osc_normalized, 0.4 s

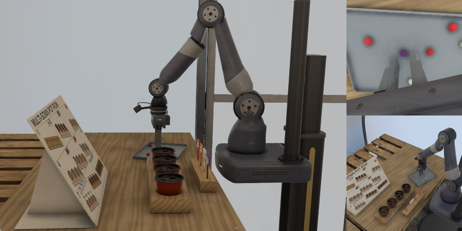R 397 -81 40, 0 0 -100, 3 -100 0, 20. Base. Camera 501 1541 447, -10 -98 -18, -100 10 2

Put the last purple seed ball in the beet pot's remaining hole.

[0.000, 0.000, -0.095, 0.000, 0.000, 0.000, 0.63, 0.000, 0.000, 0.000]
